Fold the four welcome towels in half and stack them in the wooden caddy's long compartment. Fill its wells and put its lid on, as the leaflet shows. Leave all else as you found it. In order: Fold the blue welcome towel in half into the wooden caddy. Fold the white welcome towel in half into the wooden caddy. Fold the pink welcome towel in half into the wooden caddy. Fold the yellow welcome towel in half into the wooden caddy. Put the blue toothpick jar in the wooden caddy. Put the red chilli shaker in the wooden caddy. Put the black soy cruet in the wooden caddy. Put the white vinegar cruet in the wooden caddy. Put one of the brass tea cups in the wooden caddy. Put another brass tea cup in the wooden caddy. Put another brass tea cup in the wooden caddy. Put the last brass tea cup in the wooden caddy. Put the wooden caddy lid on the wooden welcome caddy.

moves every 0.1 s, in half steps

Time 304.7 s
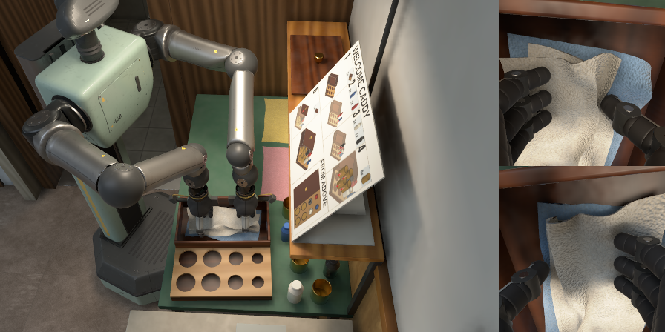C552 R455809429500599489499511599060t500460645i523537647m500538647r477538647e423694386 L493808430500599489501489401045t500527643i523463647m500464646r477464646e488705505

R498500501 Lt500499501
L499502503t500500501i500503500
R498502501i500499500 Lm500502500
L498500501i500502500m500502500
Ri500501500
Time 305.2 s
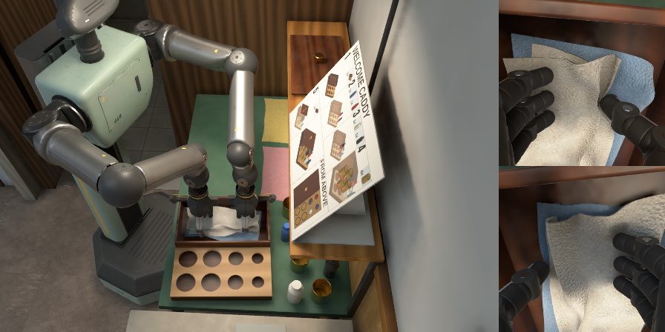C552 R455809429500599489499511599060t500460645i523536647m500537647r477538647e423694386 L493808430500599489501489401042t500527644i523466646m500467646r477467647e488705505

Rr500499500 Lt500501501
Rm500501500 L498502501
Rr500500499
Ri500501499 Lr500501500
Rm500502499
Ri500502500
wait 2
R498492501t500502499i500500501m500499500r500499500 L498490501t500501500
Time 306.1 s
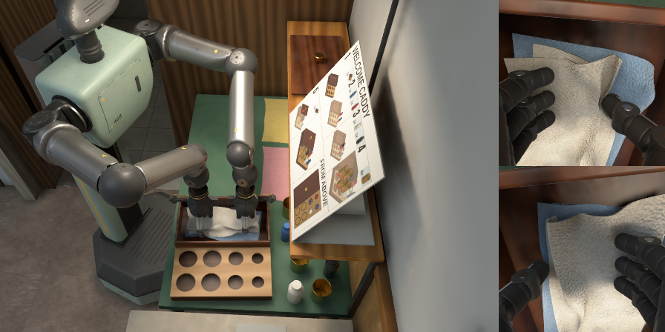C552 R455809428500599489499511599061t500460645i523538646m500539646r477538646e423694386 L493808430500599489501489401043t500528645i523467646m500467646r477467647e488705505

R498480501502500499500t500505499i500498500m500497500r500497500 L498480501500500500500t500504500i500499500m500499500r500499500
R498466501503500501500t500501500i500499500m500500501r500499501 L499466503502500499500t500508500i500498500m500497500r500497500
R496454501504500500500m500499501 L499452503504500500500t500509500i500497500
R499446503 L499444503504500500500
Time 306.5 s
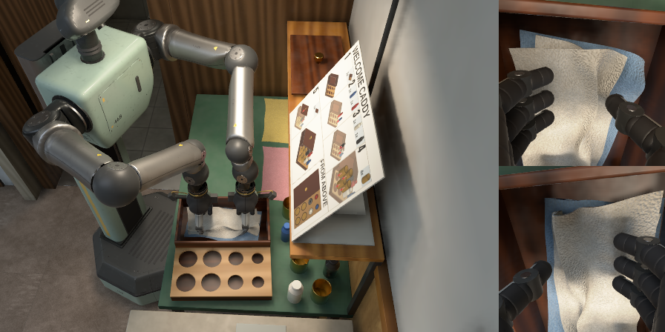C552 R455802428500600491499509600058t500462645i523537646m500538646r477537647e420690384 L493801430500600491501491400050t500533645i523466646m500466646r477466647e487701505

R499446503504500500500 L498446501504500500500
R499452503506500500500 L498454501506500500500
R501460502506500500500e479476491 L499464503506502500500
R498470501 L499474509506506498500
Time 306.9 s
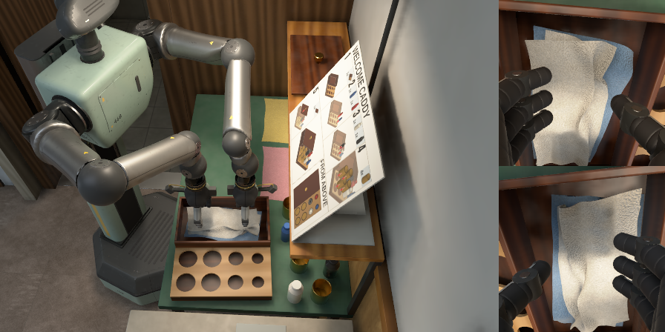C552 R455792428500600495499505600058t500461645i523537646m500537647r477537647e415684381 L493791430500600495500495400054t500537645i523464646m500465646r477465647e485695503

R499474503503500501500 L501480515507512495500
R497478503 L502484527509516495500
R497480503502500499500 L501484538507516497500
R495482504 L504486550507514497500
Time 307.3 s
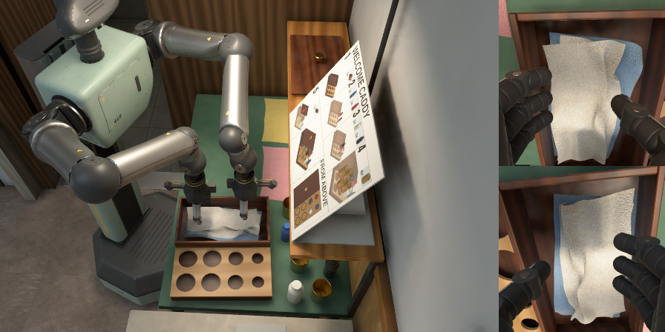C552 R455787428500600497499503600058t500461645i523537646m500537647r477537647e413682380 L493788435503600500490501401054t500537645i523464646m500465646r477465647e484690504

R497482503 L506488555507514495500
R497484503502500499500 L508488561507514495500
R497486503 L508490566509516496500
R494486502 L508492566509516495500
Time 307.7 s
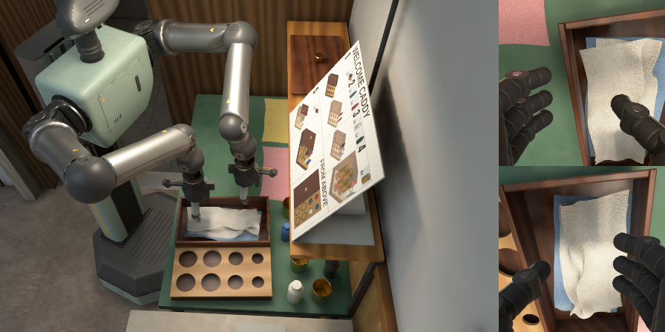C552 R454784429500600498499502600058t500461645i523537646m500537647r477537647e411680380 L495785448506600506479507402054t500537645i523464646m500465646r477465647e487686512

R494488502503500501500 L509494565509514495500
R496490501 L511494562507514497500
R496492501 L512496560507514497500
R497492503 L512498553509514495500
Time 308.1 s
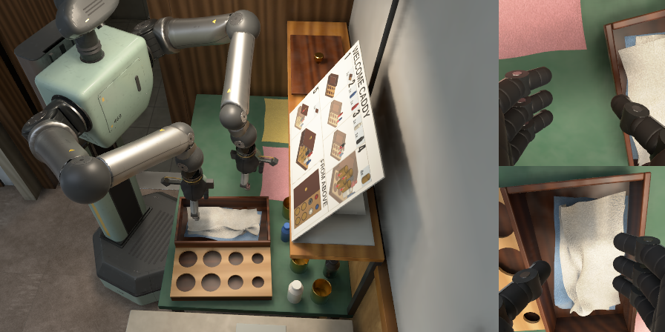C552 R454782429500600499499501600058t500461645i523537646m500537647r477537647e409679379 L497785462510599511469513406054t500537645i523464646m500465646r477465647e489682521

R497494503502500499500 L514500548511516494500
R496494501 L518504547511516496500e496486508
R496494500 L522506547511516496500e498490507
R496494501 L528508545512516493500
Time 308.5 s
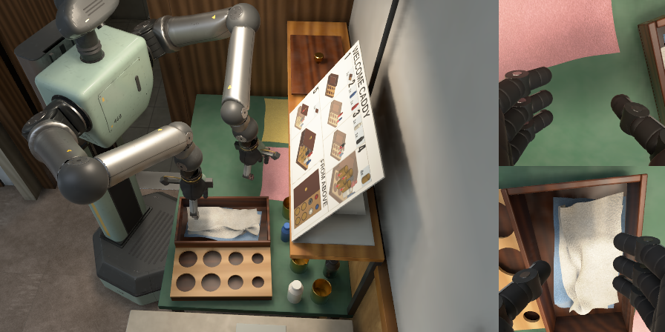C552 R453781429500600500500500600058t500461645i523537646m500537647r477537647e408679378 L501785472515597517458522412054t500537645i523464646m500465646r477465647e489679524

R499494503 L530512546512516493500
R499494503 L534514545511518496500
R498494501 L536516544511518496500
R496494501 L535520542512516493500
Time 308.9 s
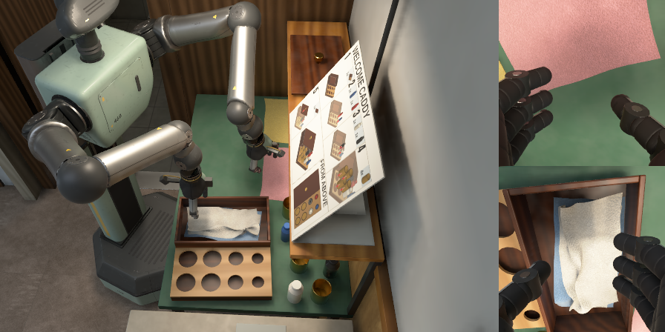C552 R453780429500600500499500600058t500461645i523537646m500537647r477537647e408679378 L509789482521595523448531420054t500537645i523464646m500465646r477465647e490680526

L533522537512516493500
R498496501 L532522533511516494500
R498496501 L531524531511516494500
L530526527511516494500
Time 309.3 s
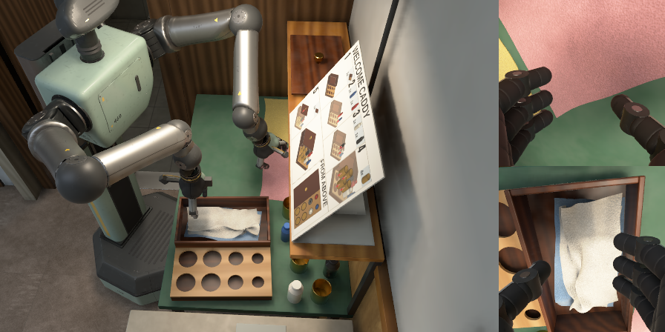C552 R453779429500600500499500600058t500461645i523537646m500537647r477537647e407678378 L517794489528592529441540430054t500537645i523464646m500465646r477465647e491682526

L526526522511516494500
L520530518509512495500
L514534514506508498500
L510536509
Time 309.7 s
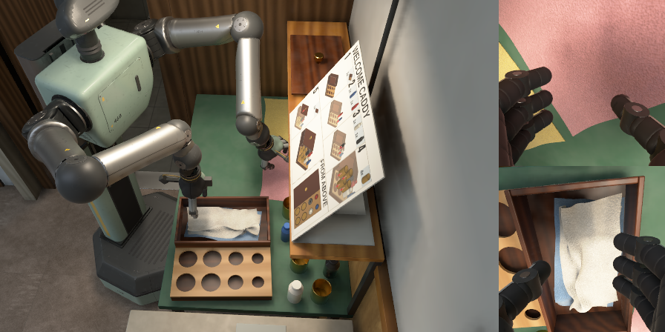C552 R453779429500600500499500600058t500461645i523537646m500537647r477537647e407678378 L522801494534589532436546439054t500537645i523464646m500465646r477465647e492687523

L507536506
L506528504499500498500e510534505
L503520503e511534507
L501510504
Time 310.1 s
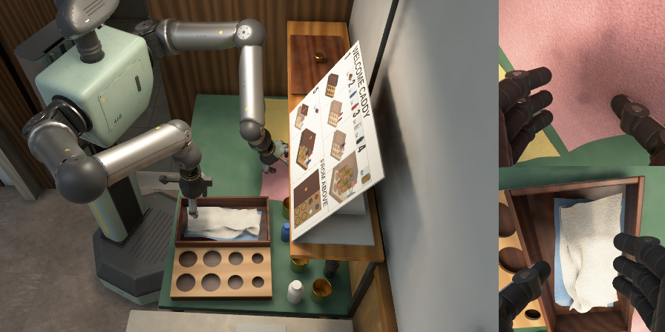C552 R453779429500600500499500600058t500461645i523537646m500537647r477537647e407678378 L523807494534589532436547439054t500537645i523464646m500465646r477465647e494693524

hold
hold
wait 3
L498498501
L497498499
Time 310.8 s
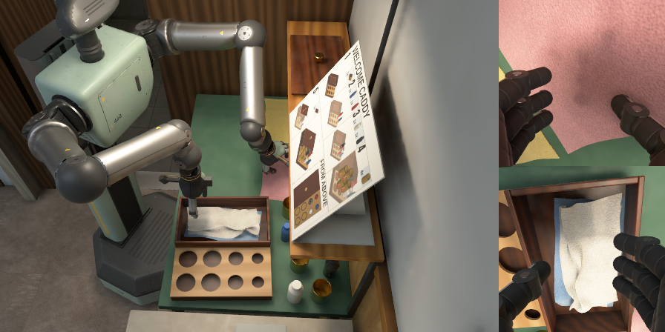C552 R453779429500600500500500600058t500461645i523537646m500537647r477537647e407678378 L523808494534589532436547439054t500537645i523464646m500465646r477465647e494694524

hold
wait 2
L499500503
L498502501
L498502501
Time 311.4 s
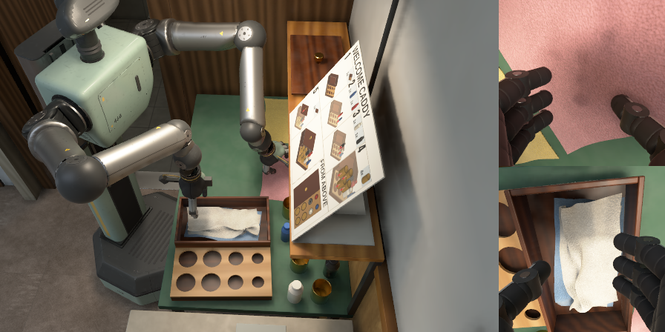C552 R453779429500600500499500600058t500461645i523537646m500537647r477537647e407678378 L523808494534589532436547439054t500537645i523464646m500465646r477465647e494694524

L498502501
L499502503
L499504503
L499502503t500501500
L499502503
Lt500502500
hold
Lt500503501
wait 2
L497502503t500503501
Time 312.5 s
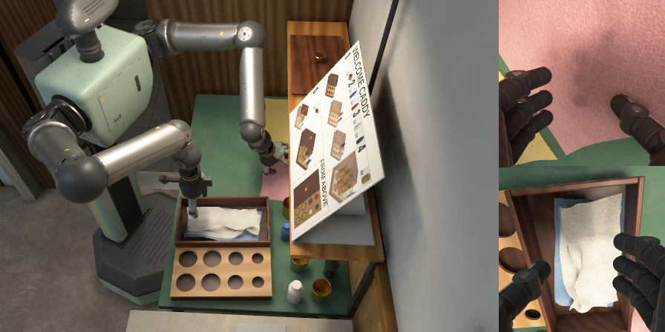C552 R453779429500600500499500600058t500461645i523537646m500537647r477537647e407678378 L523808494534589531436546439054t500536645i523464646m500465646r477465647e494694524

L493502503
L486502503t500504500
L478502504
L472500504
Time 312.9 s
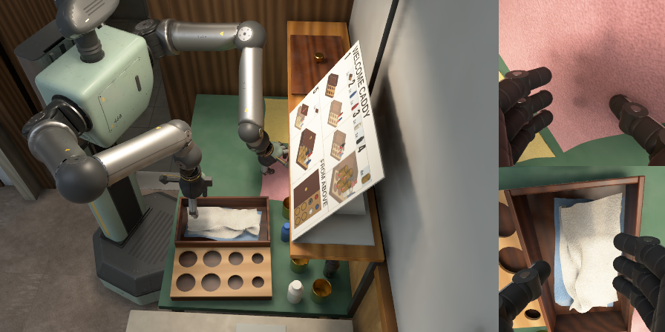C552 R453779429500600500499500600058t500461645i523537646m500537647r477537647e407678378 L521809494534589531436546439053t500535645i523464646m500465646r477465647e494694524

L467500504t500506501
L467502504
L467502504t500506501
L465502503
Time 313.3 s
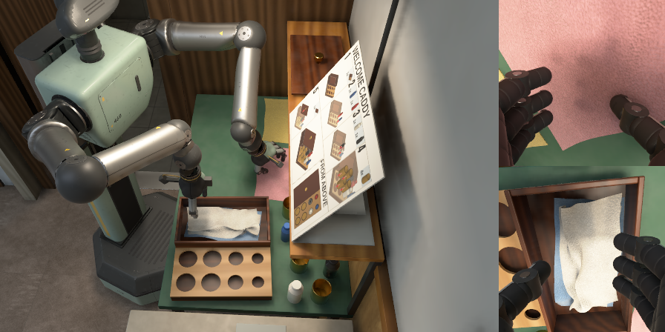C552 R453779429500600500499500600058t500461645i523537646m500537647r477537647e407678378 L515808495534588531436547439053t500536645i523464646m500465646r477465647e494694523

L465502503
L465502503t500507501
L465502504
L465502504
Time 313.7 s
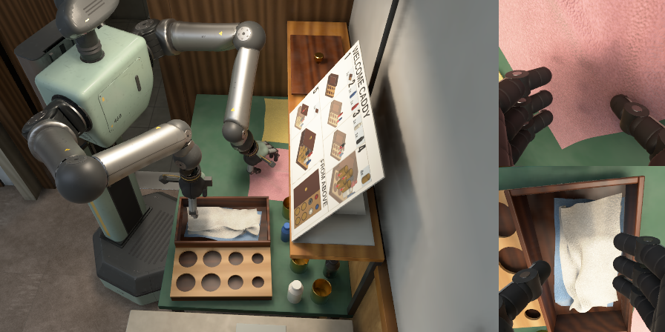C552 R453779429500600500500500600058t500461645i523537646m500537647r477537647e407678378 L508808495534588531436547439054t500536645i523464646m500465646r477465647e493693522

L465502503t500507501
L465502503
L465502503
L465504504t500507500
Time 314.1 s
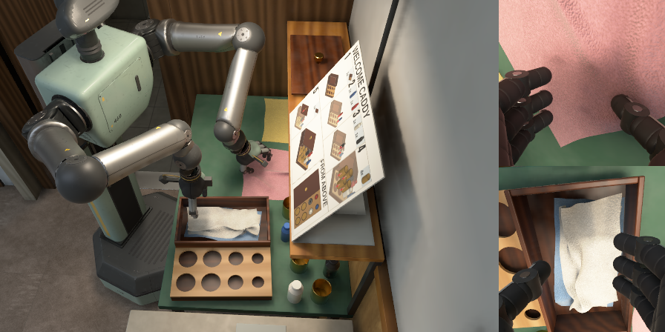C552 R453779429500600500500500600058t500461645i523537646m500537647r477537647e407678378 L502808495534588531436547439054t500537645i523464646m500465646r477465647e493693521

L463504505
L465502504
L469502503
L475502503
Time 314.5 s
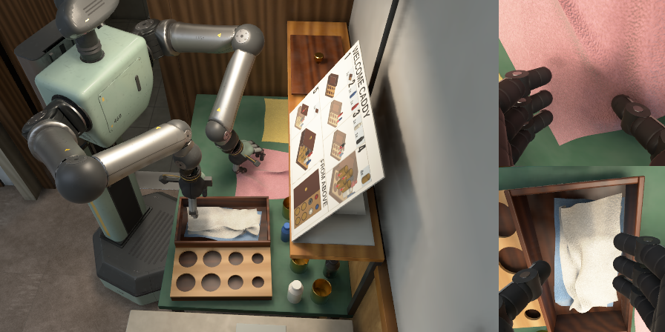C552 R453779429500600500499500600058t500461645i523537646m500537647r477537647e407678378 L496808495534588531436547439055t500537645i523464646m500465646r477465647e492694519

L480502503t500507501
L486502503
hold
hold
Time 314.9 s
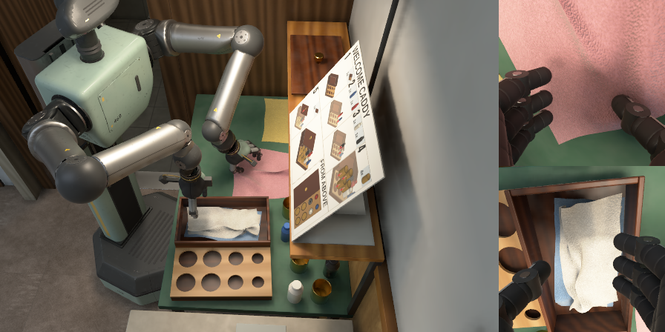C552 R453779429500600500499500600058t500461645i523537646m500537647r477537647e407678378 L494808496534588531436547439055t500537645i523464646m500465646r477465647e492694518

R501498504t500501500i500499500m500499500r500499500 L495494504501498502500e497492497
R505498507t500504500i500498500m500498500r500498500 L496482506501494502500e493476498
R507498512t500501500i500499500m500499500r500499500 L497470510500492500500e489464500
R510498515t500501500m500499500 L498466511500490500500t500498499e493466509
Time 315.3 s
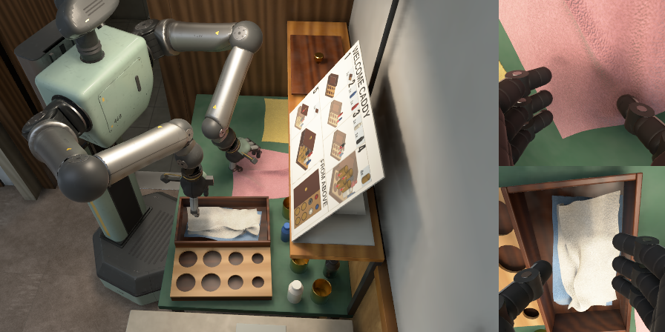C552 R454779430500600500500500600055t500463645i523536646m500536647r477536647e409678379 L493805497533589533438546437061t500543646i523464646m500465646r477465647e491689518

R516498520503500501500 L498476518498484501500t500495499e500482517
R522500524506500500500 L498490522498478501500
R528502530508500499500 L500496528498476501500t500496500
R530502534508502499500 L501498530498476501500
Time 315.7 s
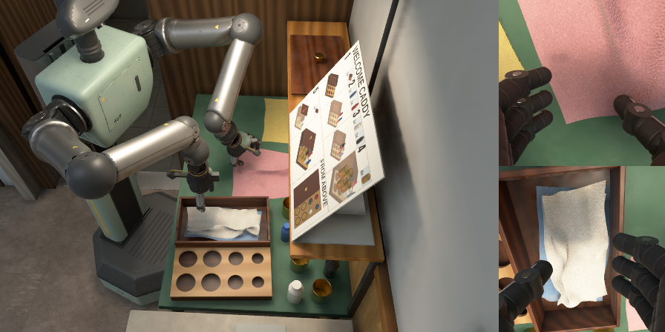C552 R459780435500600504500496600055t500463645i523536646m500536647r477536647e412679382 L493802501527589536447545428056t500539645i523464646m500465646r477465647e491687523

R529502538510502498500e524508519 L500498534498476501500
R531502542510500498500 L499498537499476503500
R533504543511500500500 L497498537499476503500
R534506545511500500500 L500498539498476501500
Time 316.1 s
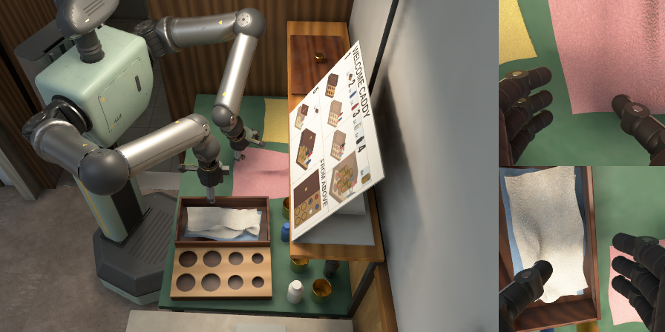C552 R466781444500599511500489599055t500463645i523536646m500536647r477536647e418682386 L492802509519590539461543419055t500538645i523464646m500465646r477465647e494687530

R533506543508502499500 L501498536498476501500
R533506543508502499500 L499498532498476501500
R531506544510502498500 L498498529498476501500
R530508544510500498500 L497498527498476501500
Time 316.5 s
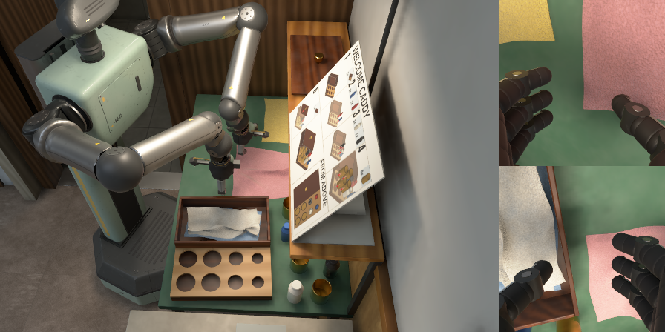C552 R474782453500598518502482598055t500463645i523536646m500536647r477536647e424686390 L492802516511591540476542412055t500537645i523464646m500465646r477465647e495688539

R528510541510500498500 L500498522498476501500
R527510539510502498500e523516521 L499498515498478501500
R527512537510502498500 L500500511498486501500
R526516540508500499500 L498500507498492501500
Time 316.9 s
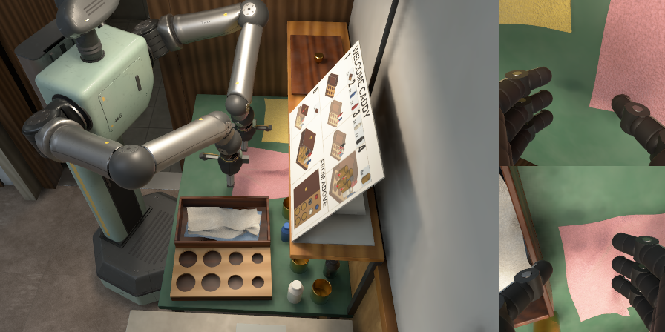C552 R480785463500597525502475597055t500463645i523536646m500536647r477536647e429689395 L493802519505592540490540409055t500537645i523464646m500465646r477465647e496688545

R524522542508500499500 L498502505
R525524544510502498500 L498504505500496500500
R524530540510502498500 L498506505500496500500
R522534536510502498500 L497506503500496500500
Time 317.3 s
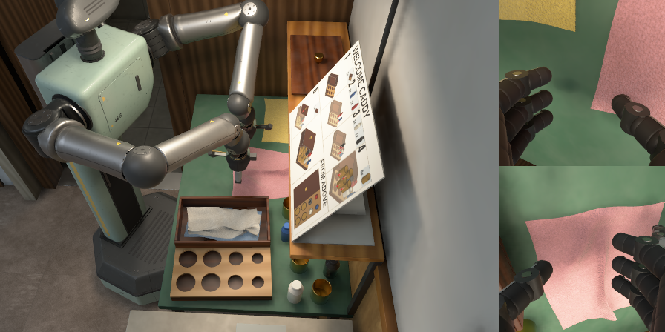C552 R486791472501595531503469595055t500463645i523536646m500536647r477536647e434696400 L492803521503592539492540408055t500537645i523464646m500465646r477465647e496689546

R518536530510502498500 L499506503500494500500
R515536522510500498500 L499506503
R509538512506500500500 L496508501500496500500
R503540503504502500500 L496510500
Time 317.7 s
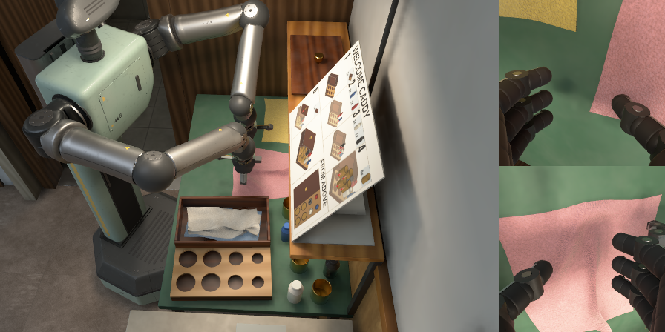C552 R490799478501593537504463593055t500463645i523536646m500536647r477536647e437704402 L492805521502592539496539408055t500537645i523464646m500465646r477465647e497691547

R501540497e504524500 L497510499
R500538496501500497500e503522503 L497510499
R499528498e503520503 L498508501
R497520499e503514503 L498506501
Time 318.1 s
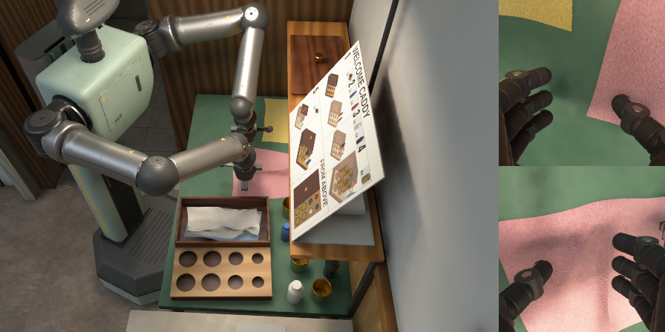C552 R490807477501592539504461592055t500463645i523536646m500536647r477536647e437709403 L492808521501592540496540408055t500537645i523464646m500465646r477465647e497693546

R497510499
hold
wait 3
L497498499
R497496497 L497498497
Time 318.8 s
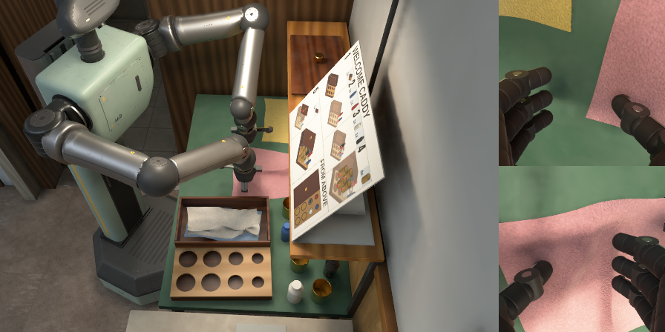C552 R490809477502592539504461592055t500463645i523536646m500536647r477536647e438710403 L492808521501592540496540408055t500537645i523464646m500465646r477465647e497693546

hold
R497498497
hold
hold
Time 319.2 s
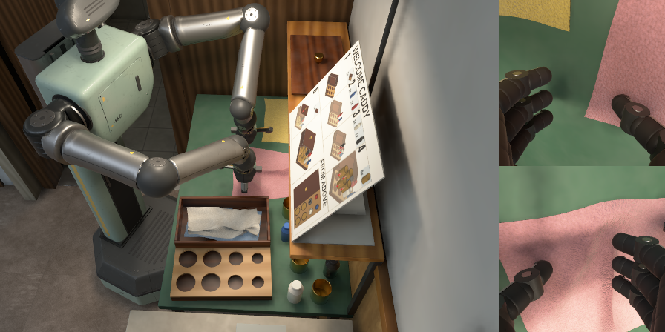C552 R490809477502592539504461592055t500463645i523536646m500536647r477536647e437710403 L492808521501592540496540408055t500537645i523464646m500465646r477465647e497693546

hold
R498500501 L497500499
R498502501
R497502499 L498502501
R497502499
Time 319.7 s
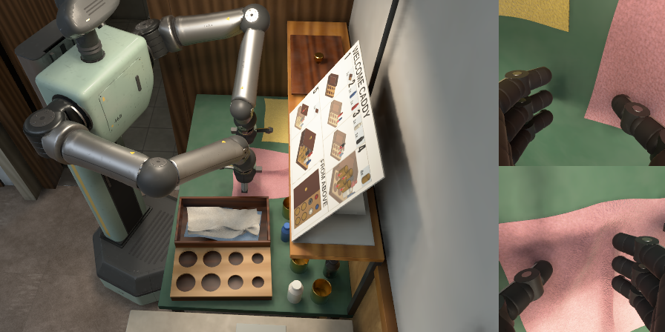C552 R490809477502592539504461592055t500463645i523536646m500536647r477536647e438710403 L492809521501592540496540408055t500537645i523464646m500465646r477465647e497693545

R497502499 L496500500
R496502500 L497500499
R497502499 L497502499
R497504499
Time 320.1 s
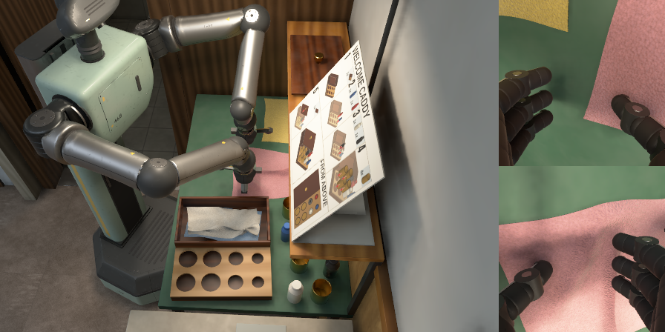C552 R490810477502592539504461592055t500463645i523536646m500536647r477536647e438711403 L492809521501592539496539408055t500537645i523464646m500465646r477465647e497694545

R498502501
hold
Rt500499500
hold
Lt500501500
R494500500 L494500500
R487502500t500499500 L488500502
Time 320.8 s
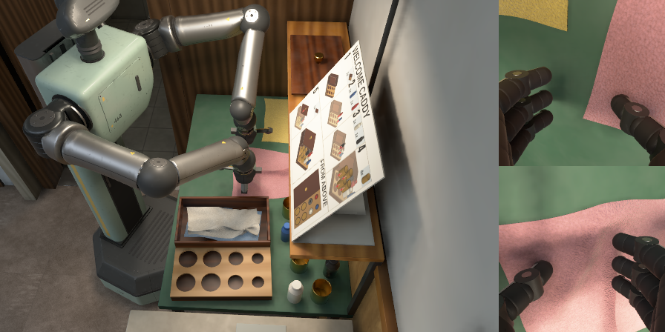C552 R490810477502592538504462592055t500463645i523536646m500536647r477536647e438711403 L492809521501592539496539408054t500537645i523464646m500465646r477465647e497694545

R481502501 L480500503
R473502502t500498500 L475500503t500502500
R467502502 L469500503
R464502501 L467500502
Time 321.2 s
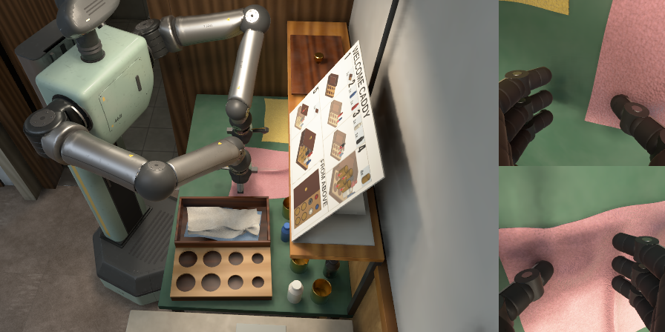C552 R486810477502592538503462592054t500464644i523536646m500536647r477536647e436711400 L488809521502592539496539408054t500537645i523464646m500465646r477465647e497694545

R464502501t500497501 L465500503
R464502501 L467500502
R464502501t500496501 L467500502t500503500
R464502501 L465500503
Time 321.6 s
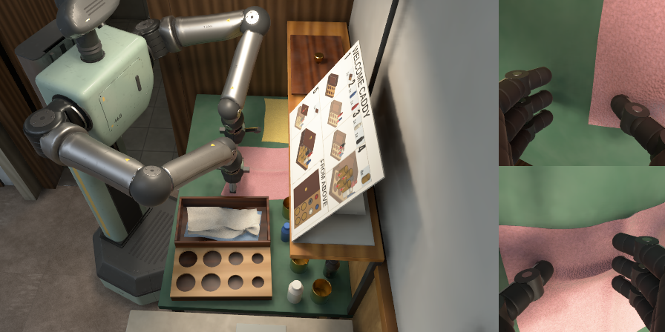C552 R479810477502592538503462592054t500464645i523536646m500536647r477536647e434711397 L481809522502592539496539408054t500537645i523464646m500465646r477465647e497695544

R462504501 L465500503
R462504501 L465500503
R461504500 L465500504t500502501
R461504500t500496501 L465500504
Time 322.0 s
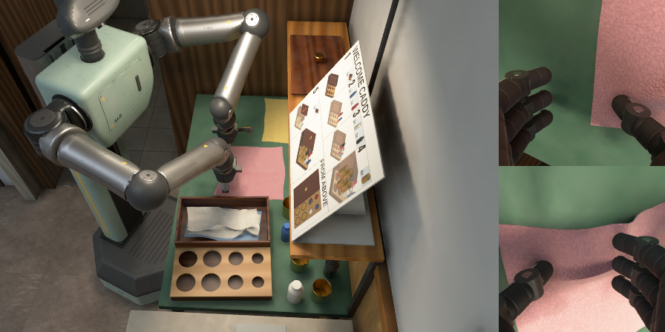C552 R473810477502592538503462592055t500464645i523536646m500536647r477536647e432711394 L475809522502592539496539408055t500538644i523464646m500465646r477465647e498696542

R461504500 L465502503
R462504501 L465502503
R462504501 L465500504501500502500
R460504500t500495500 L465500504
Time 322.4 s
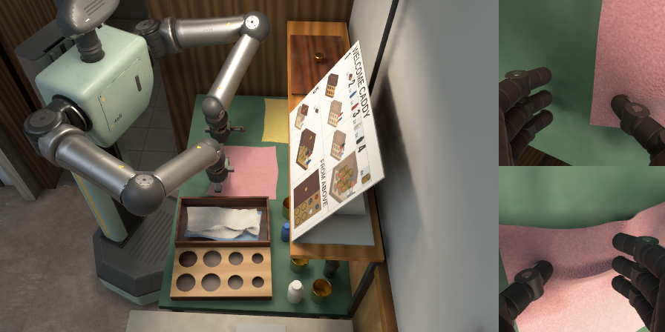C552 R466810478503592538503462592055t500463645i523536646m500536647r477536647e430712391 L468809523502592539496539408055t500537645i523464646m500465646r477465647e498697540

R460504500 L465500503
R462502501 L465502503
R462502501 L465502503
R464504501 L465500504
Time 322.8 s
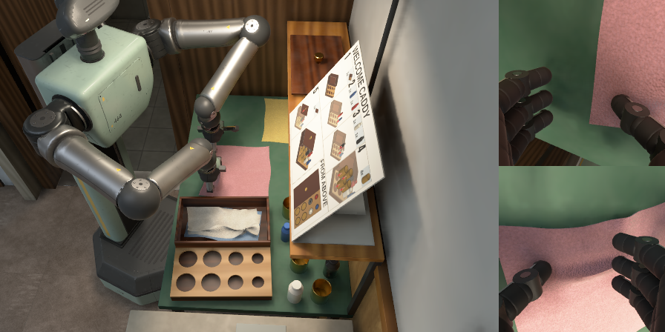C552 R460810478502592538503461592056t500462645i523536646m500536647r477536647e428712388 L461809523501592539496539408055t500537645i523464646m500465646r477465647e498698537

R462504501 L463500505
R461504500 L465500504
R461502500 L465502503
R462502501 L465502503
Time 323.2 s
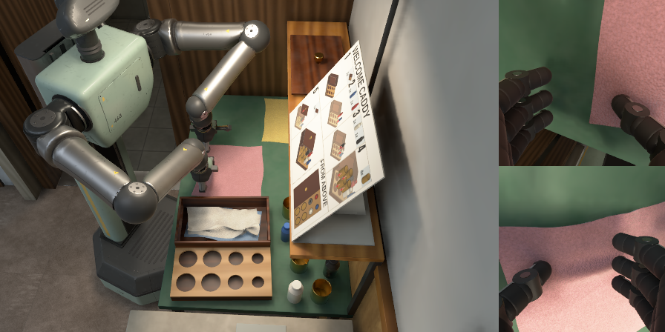C552 R453810478502592538503462592056t500462645i523536646m500536647r477536647e427713386 L455809524502592539496539408055t500537645i523464646m500465646r477465647e497700533

R467504502t500497501 L469500503
R470504501 L471500502t500503500
R475502501 L477502502
R479504501t500497501 L484502502
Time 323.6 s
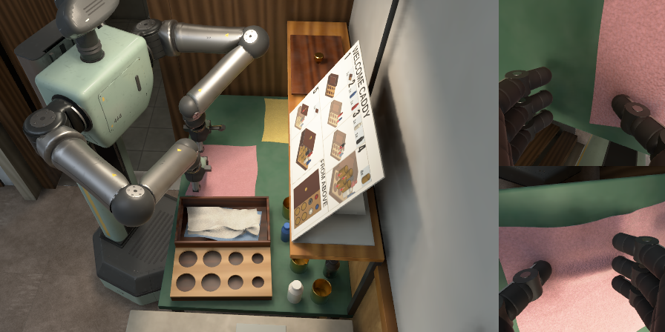C552 R448810478502592538503461592056t500462645i523536646m500536647r477536647e425714385 L449809524502592539496539408055t500537645i523464646m500465646r477465647e497702529

hold
hold
hold
R492494501t500502500i500497500m500496500r500496500 L496492501t500497500i500503500m500503500r500503500e497486497
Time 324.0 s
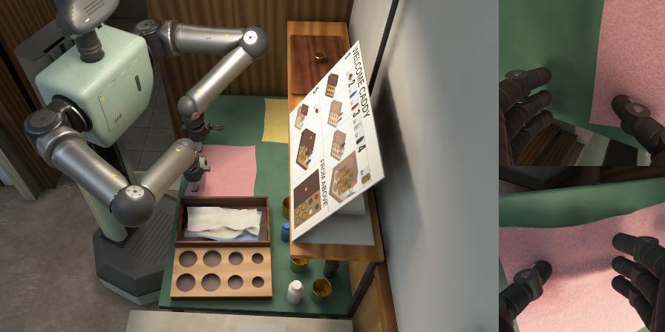C552 R447810478502592538503462592056t500462645i523536646m500536647r477536647e425714385 L449809524501592539496539408055t500538645i523464646m500465646r477465647e497702528

R492484501501500504500i500499500m500499500r500498500 L497484503i500501500m500501500r500501500e494470496
R496472501t500509498i500496499m500496499r500496499 L501472502t500490499i500504500m500504500r500504500e490454497
R498466501t500502500i500498500m500498500r500498500 L504466499t500484497i500508499m500508499r500508499e496460512
R500472500497500499500t500503500m500498500r500497500 L507470495498502501500t500499500i500502500m500502500r500502500e511512541
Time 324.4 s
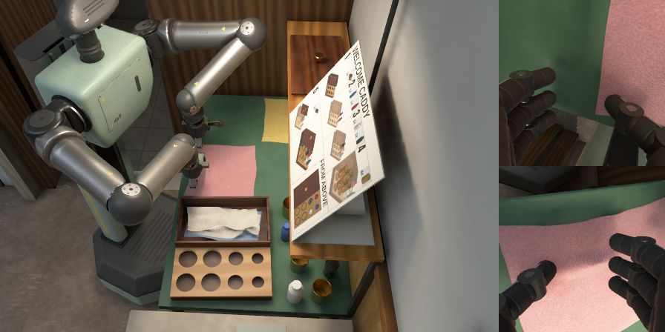C552 R446804478501592539504461592048t500466645i523533646m500533646r477533647e425711384 L449803524501592539496539408040t500528644i523469646m500470646r477470646e495695528

R501480502496500500500t500508499i500495500m500494500r500494500 L514476497496500501500t500503501e522554569
R500488504494500502500t500501500i500500501m500499500r500499500 L525482497494498500500e513530563
R500492506494500500500t500499500i500499500 L532484494493500498500e500478540
R500494504494500500500i500501500m500502500 L536486487493500498500e493450528
